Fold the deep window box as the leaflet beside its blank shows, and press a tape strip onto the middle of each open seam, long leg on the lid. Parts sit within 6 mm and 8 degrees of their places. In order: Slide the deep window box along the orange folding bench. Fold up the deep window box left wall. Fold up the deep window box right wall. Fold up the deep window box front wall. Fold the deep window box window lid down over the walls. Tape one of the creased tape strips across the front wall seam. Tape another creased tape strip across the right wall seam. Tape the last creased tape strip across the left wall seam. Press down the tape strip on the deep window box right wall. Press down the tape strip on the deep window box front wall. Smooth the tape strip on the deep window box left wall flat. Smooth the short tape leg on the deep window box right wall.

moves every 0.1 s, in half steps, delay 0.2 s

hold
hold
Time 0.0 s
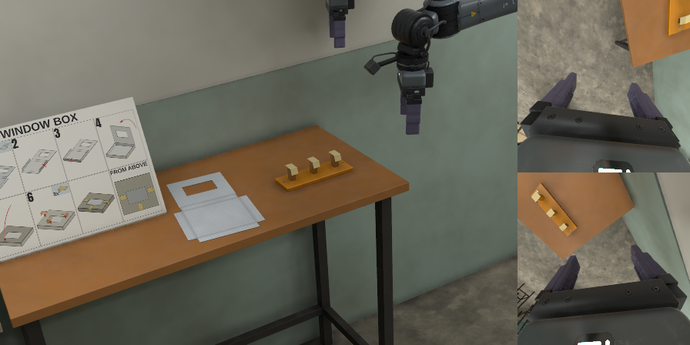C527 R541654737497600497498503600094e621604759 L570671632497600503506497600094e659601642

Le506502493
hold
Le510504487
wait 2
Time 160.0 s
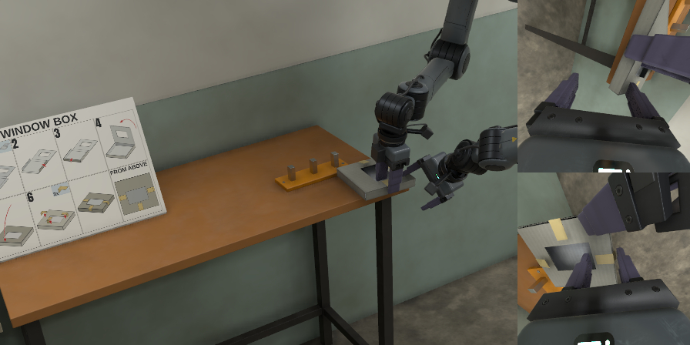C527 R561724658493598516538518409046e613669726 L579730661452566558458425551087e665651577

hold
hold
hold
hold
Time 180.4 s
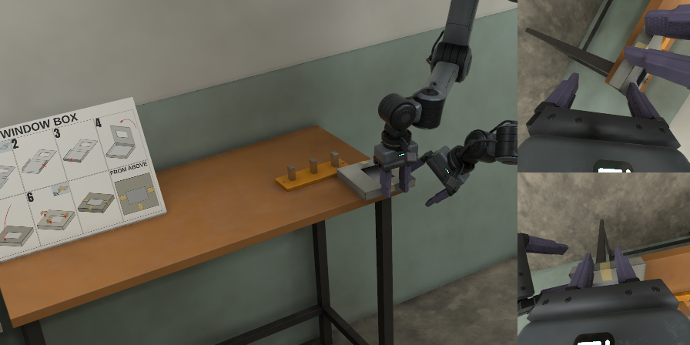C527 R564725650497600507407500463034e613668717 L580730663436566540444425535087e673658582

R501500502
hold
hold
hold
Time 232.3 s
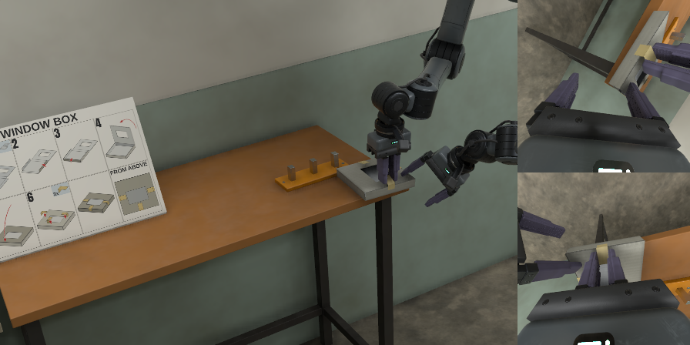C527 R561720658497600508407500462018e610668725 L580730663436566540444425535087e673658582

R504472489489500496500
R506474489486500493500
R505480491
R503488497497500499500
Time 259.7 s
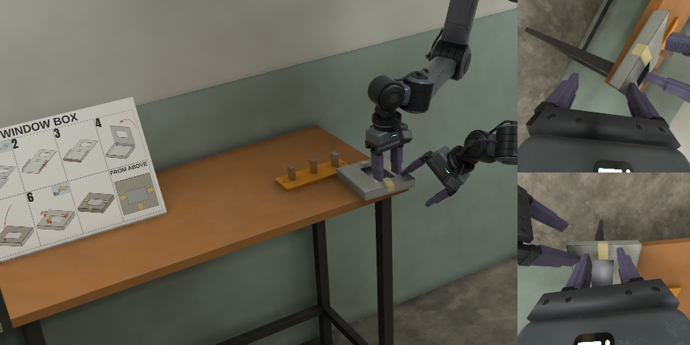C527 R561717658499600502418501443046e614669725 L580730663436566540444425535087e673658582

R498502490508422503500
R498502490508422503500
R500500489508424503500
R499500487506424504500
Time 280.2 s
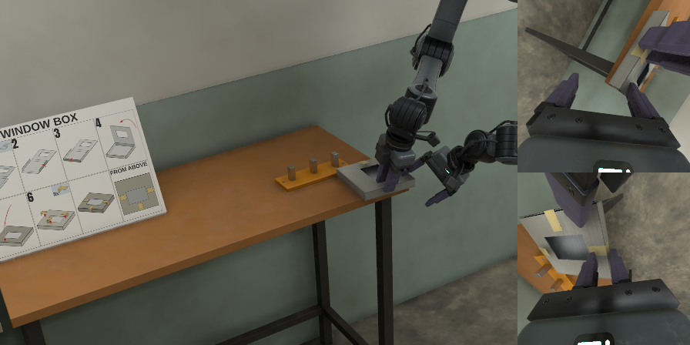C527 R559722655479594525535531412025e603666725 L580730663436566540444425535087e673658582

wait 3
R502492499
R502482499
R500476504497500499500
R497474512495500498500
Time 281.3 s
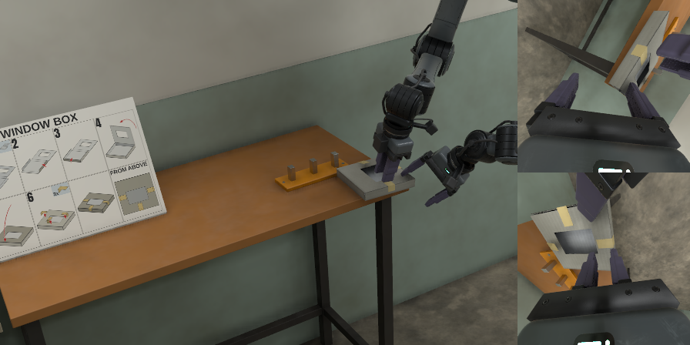C527 R558715659482597517536522409025e609668732 L580730663436566540444425535087e673658582

R485498544478500490500
R489498534484500494500
R495500518490500498500
R501500506
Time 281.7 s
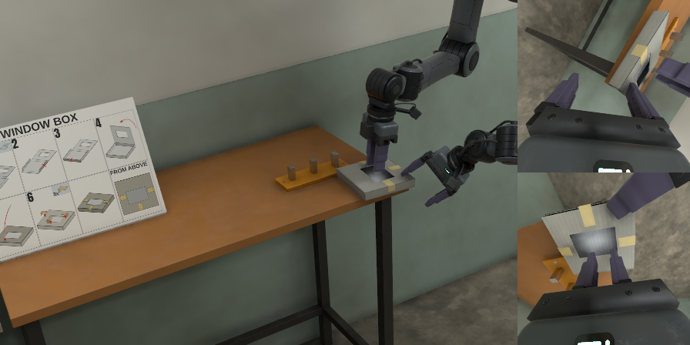C527 R555715668489599500537504407025e623671733 L580730663436566540444425535087e673658582

hold
hold
hold
Re485500507
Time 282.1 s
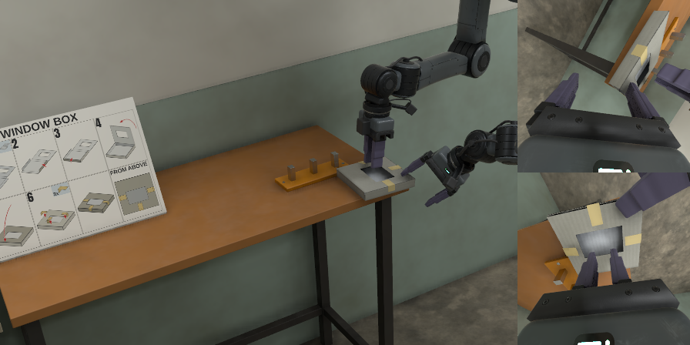C527 R554715671490599496537500407025e628671732 L580730663436566540444425535087e673658582

hold
Re480498509
hold
Re478496505
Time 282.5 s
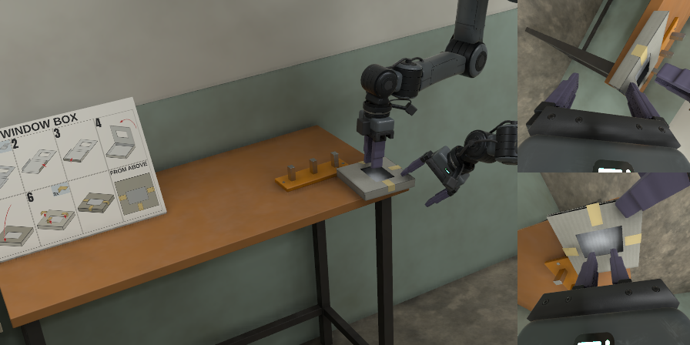C527 R554715671490599496537500407025e626671733 L580730663436566540444425535087e674658582

hold
Re479498503
hold
hold
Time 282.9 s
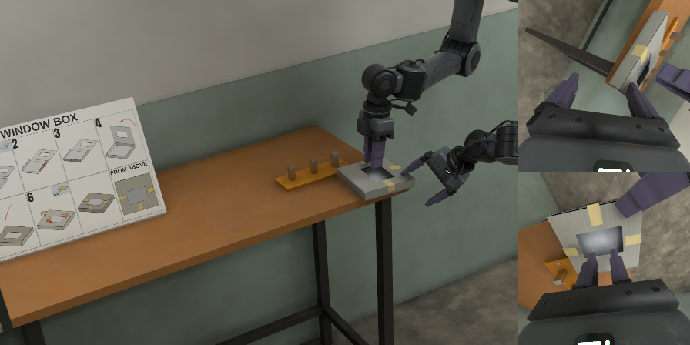C527 R554715671490599496537500407025e621670734 L580730663436566540444425535087e673658582

hold
hold
hold
Re489498500
hold
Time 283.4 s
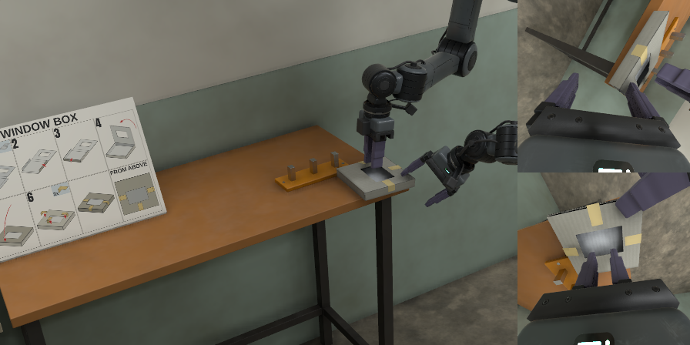C527 R554715671490599496537500407025e620670734 L580730663436566540444425535087e673658582

R495502509497500499500
R490504522491500495500
R485504535484500494500
R480504544482500493500
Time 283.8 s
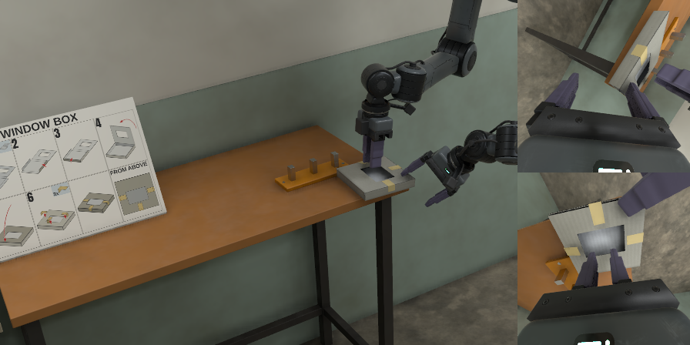C527 R553715672491599494537498407025e620670734 L580730663436566540444425535087e674658582

R477506552479500492500
R477506552479500492500
R483512540482500493500e503492444
R491520524486500493500e490492454
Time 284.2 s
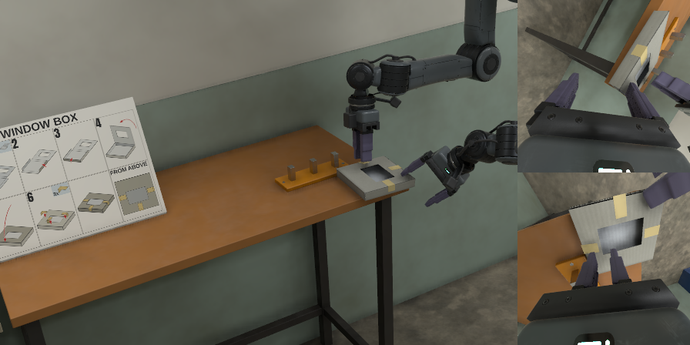C527 R549716682497598478536481409025e632671722 L580730663436566540444425535087e673658582

R495516509491500495500e491494471
Re495498489
hold
hold
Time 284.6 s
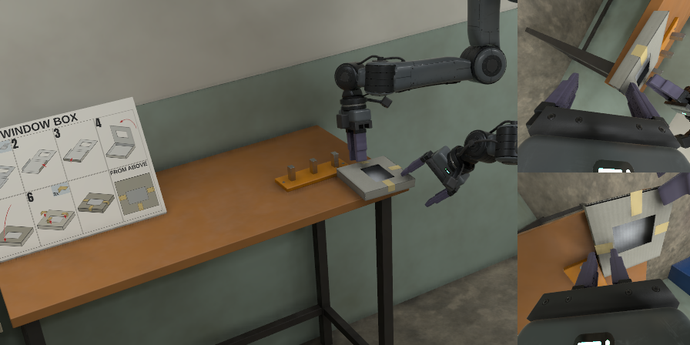C527 R547719687501595469535470411025e632669711 L580730663436566540444425535087e674658582

hold
hold
Re492502506
Re486502508
R500502500
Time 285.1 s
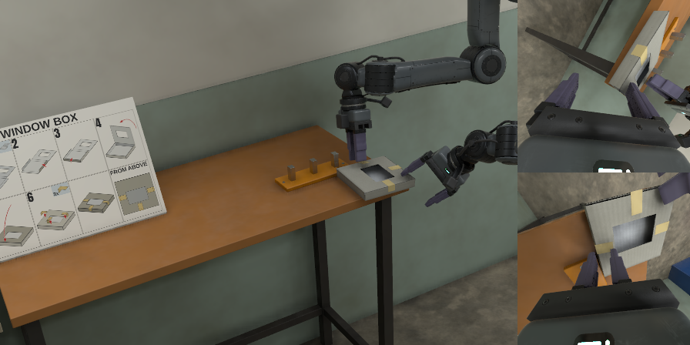C527 R547719687501595469535471411025e631669711 L580730663436566540444425535087e673658582

R500508500e491500495
R499512498e494498492
R499510498e498498490
R502508499e499498494
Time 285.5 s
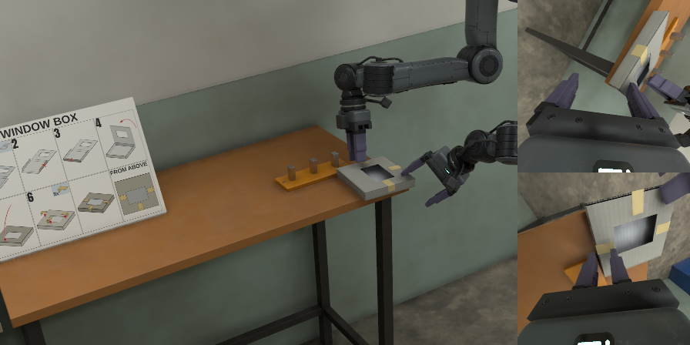C527 R547720687501595469535471411025e629669712 L580730663436566540444425535087e673658582

R502504499e500500496
R502504499e500500496
Re497500497
R502502499
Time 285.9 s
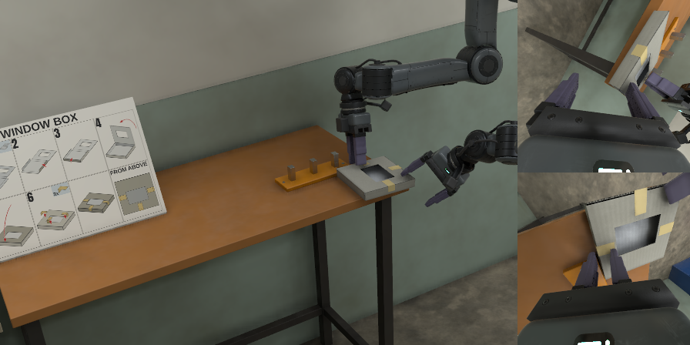C527 R546721686501595469535471411025e629669710 L580730663436566540444425535087e673658582

hold
hold
hold
hold
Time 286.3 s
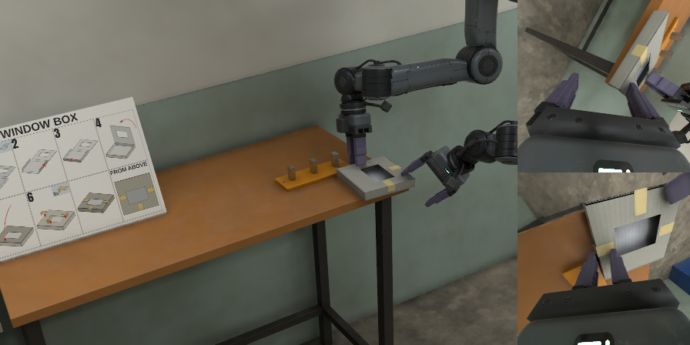C527 R546722686501595469535471411025e629669710 L580730663436566540444425535087e673658582

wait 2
R501500497
hold
R501502497
hold
R502500499
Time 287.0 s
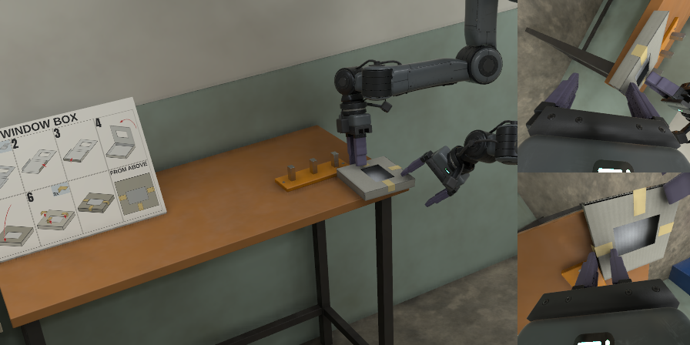C527 R547722686501595469535471411025e629669710 L580730663436566540444425535087e673658582

R504500498
hold
hold
hold
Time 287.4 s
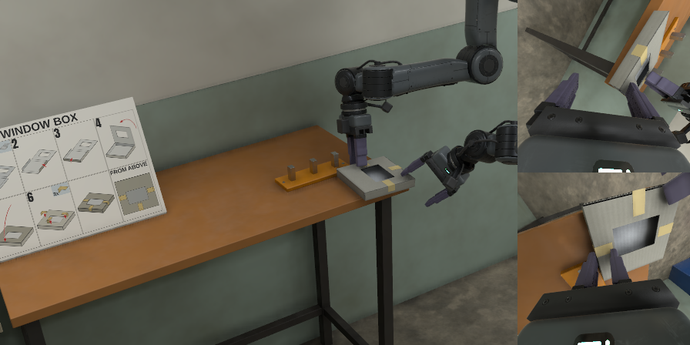C527 R547722686501595469535471411025e629669710 L580730663436566540444425535087e673658582

hold
hold
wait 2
R501500497e494502501
Re492502501
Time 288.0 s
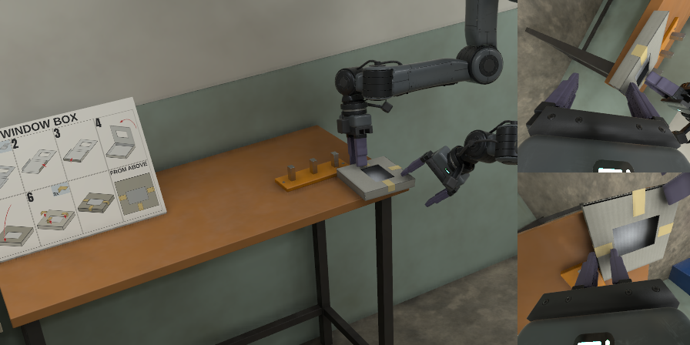C527 R547722686501595469535471411025e629669710 L580730663436566540444425535087e673658582

hold
hold
hold
hold
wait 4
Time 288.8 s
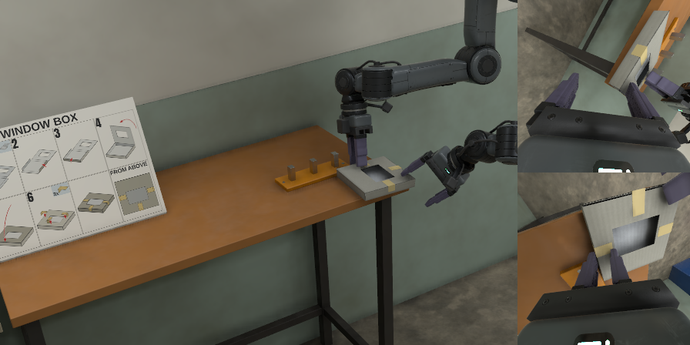C527 R547722685501595470535471411026e628669710 L580730663436566540444425535087e674658582

R501502502
hold
R499500503
R500500504
R500500504
hold
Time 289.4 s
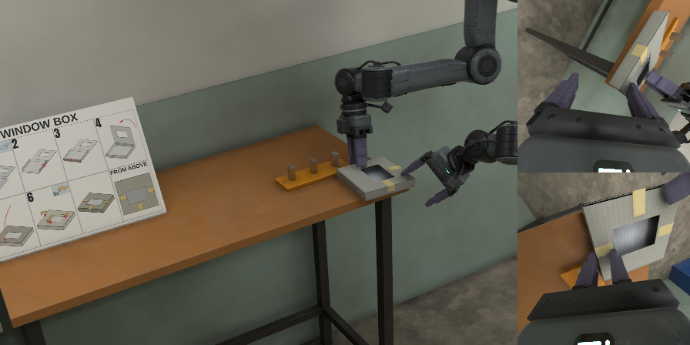C527 R547722686501595469535471411025e628669710 L580730663436566540444425535087e674658582

hold
R501500502
hold
hold
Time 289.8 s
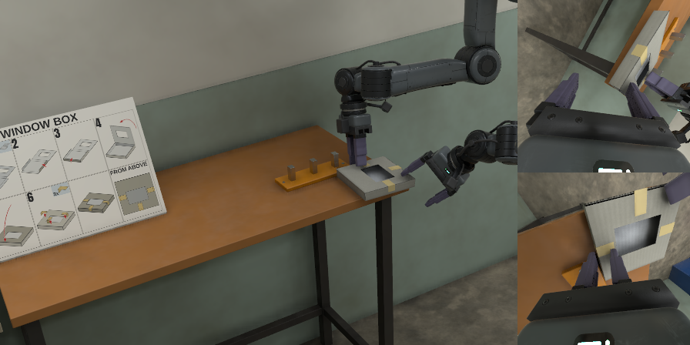C527 R547722686501595469535471411025e628669710 L580730663436566540444425535087e674658582

hold
hold
R500502500
hold
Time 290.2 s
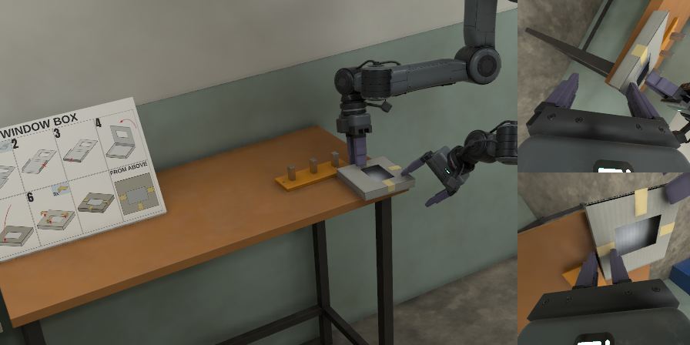C527 R547722686501595469535471411025e628669710 L580730663436566540444425535087e674658582

hold
hold
hold
R503502501
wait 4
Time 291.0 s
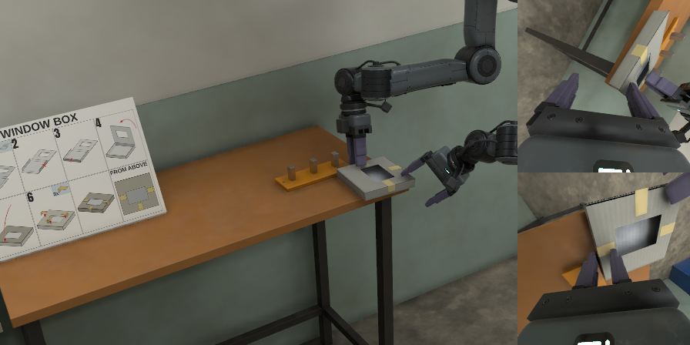C527 R547722686501595469535471411025e628669710 L580730663436566540444425535087e674658582

hold
hold
hold
R500500500
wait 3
R500498500
R500496500
R501494502
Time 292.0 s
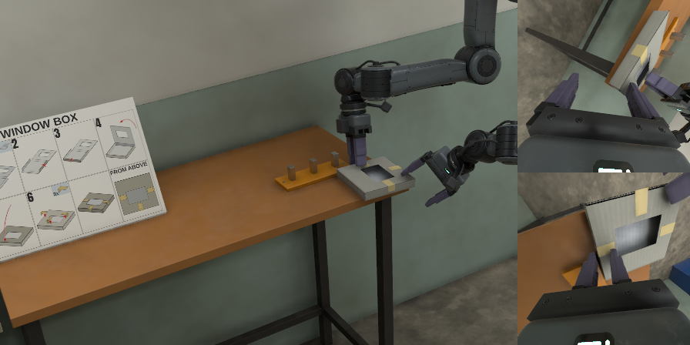C527 R546722686501595469535471411025e628669710 L580730663436566540444425535087e673658582

R503494501
R503494501
R500496500
hold
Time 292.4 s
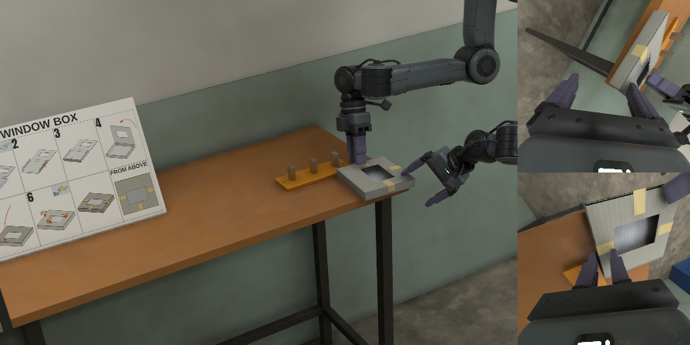C527 R547721686501595469535471411025e628669712 L580730663436566540444425535087e673658582

hold
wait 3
R501494502500500500540
R501488502500500500540e493504518
R501478502500502500540e489506529 L504506500
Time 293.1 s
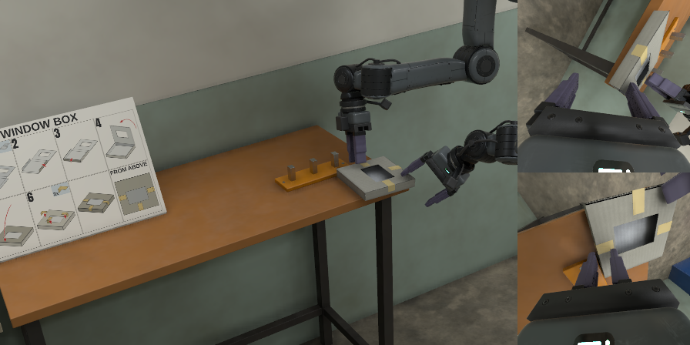C527 R546720686501595469535471411025e627669712 L580730663436566540444425535087e673658582

R503470501502500504540
R523474503519496522540 L503504501
R545482504534494542528 L503500501
R571484503531490550500 L504496500
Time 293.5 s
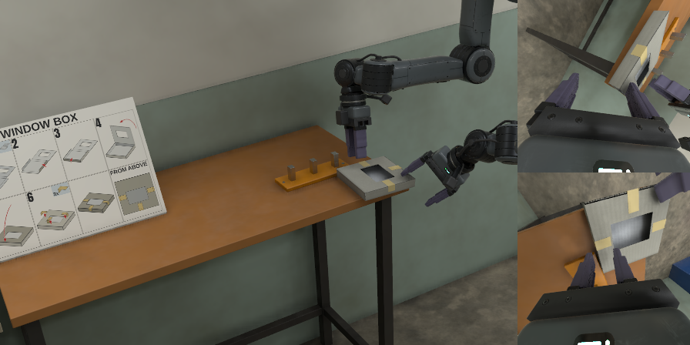C527 R546716687500595470536472411042e626670718 L580730663437566540444425535086e673658582

R584478502520486550500e567486621 L505488496
R590476501507486541500e600476587 L511468475
R586476501498486529500e639464547 L521454458
R565480497488490516500e633454537 L529458456
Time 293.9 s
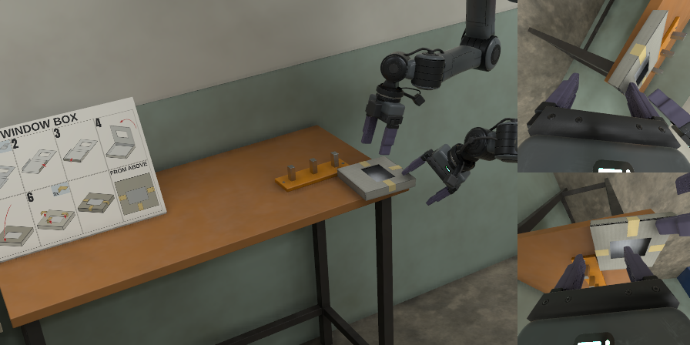C527 R560711688467594490546506411070e639670744 L580729663437567540443426536086e674657581

R539486498481496506500e605452539 L529468467
R526488504480496500500e590452530 L522472477
R523490503486496498500e566462516 L530470469
R515496500492498497500e533480505 L545464458
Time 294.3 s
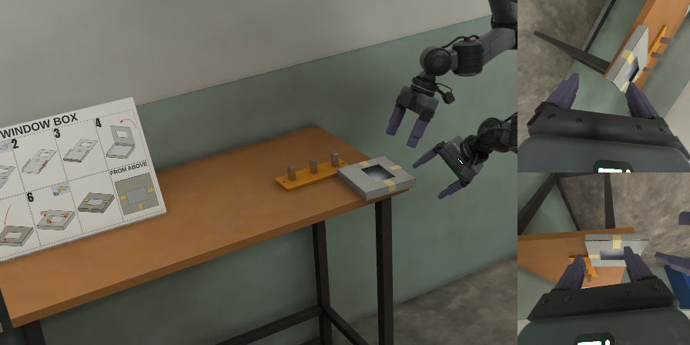C527 R575707688456588481551507414070e664661754 L586720654438567540443426536086e680652571

L551460453
L549458454
L546464460
L538472468
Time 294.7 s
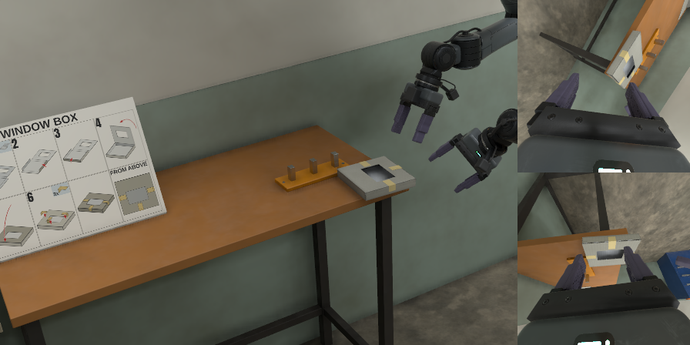C527 R578706688458587474552500415070e673656756 L595712646438567540443426536086e689646563

L524482480
L507492492
hold
hold
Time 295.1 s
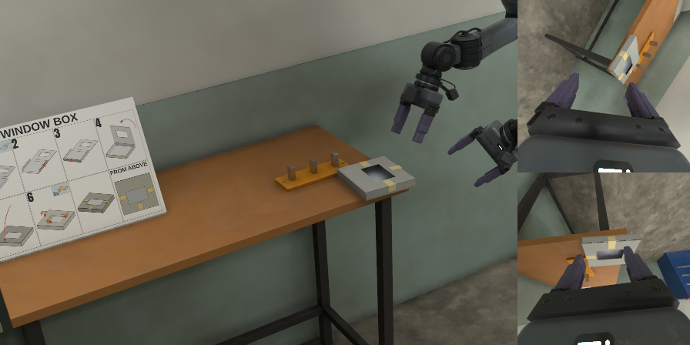C527 R578706688458587474552500415070e673656756 L603705638437567540443426536086e698638556

hold
hold
hold
hold
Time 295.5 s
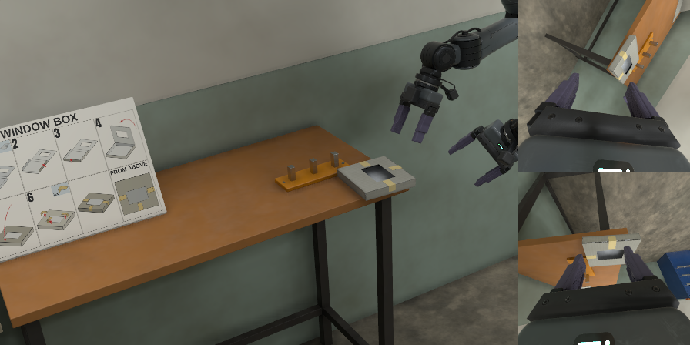C527 R578706688458587474552500415070e673656756 L603705638437567540443426536086e698638556

hold
hold
hold
hold
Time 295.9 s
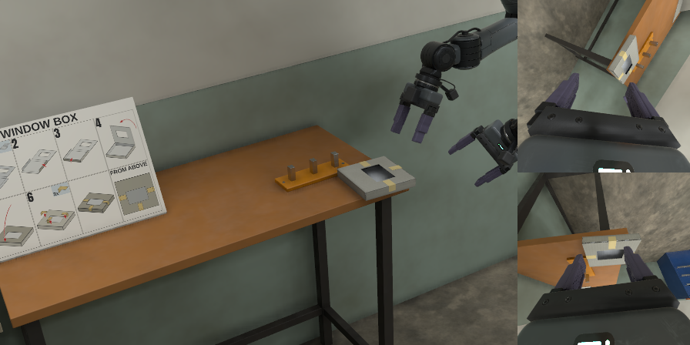C527 R578706688457587474552500415070e673656756 L603705638437567540443426536086e698638556

hold
hold
hold
hold
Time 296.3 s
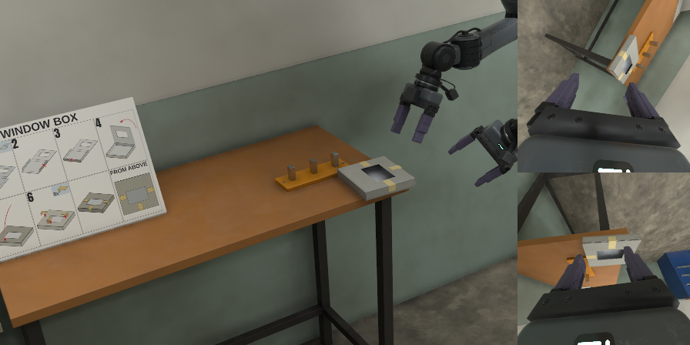C527 R578706688457587474552500415070e673656756 L603705638437567540443426536086e698638556

done
